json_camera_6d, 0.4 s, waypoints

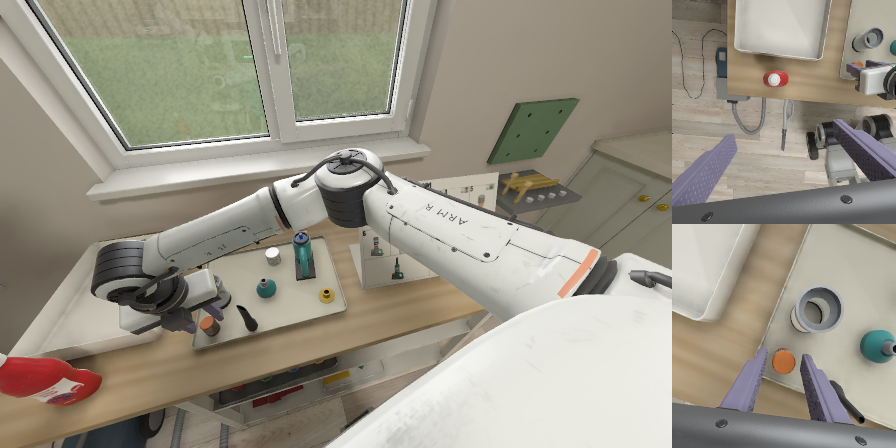R -286 211 489, -10 59 80, 87 -33 35, 45. L -455 116 167, 0 73 68, 88 -32 35, 128. Base. Head -28 43. Camera 1208, 0 -73 -68
{"right": {"position": [-0.286, 0.211, 0.489], "rotation": [-0.476, -0.736, 0.482, 0.874, -0.334, 0.353], "gripper": 0.045}, "left": {"position": [-0.455, 0.116, 0.167], "rotation": [-0.477, -0.601, 0.642, 0.879, -0.325, 0.349], "gripper": 0.128}, "base": [0.000, 0.000, 0.000], "head": [-0.497, 0.751]}

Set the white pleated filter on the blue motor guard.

{"right": {"position": [-0.286, 0.218, 0.496], "rotation": [-0.476, -0.737, 0.480, 0.874, -0.332, 0.355], "gripper": 0.028}, "left": {"position": [-0.455, 0.116, 0.166], "rotation": [-0.477, -0.601, 0.642, 0.879, -0.325, 0.349], "gripper": 0.128}, "base": [0.000, 0.000, 0.000], "head": [-0.496, 0.751]}
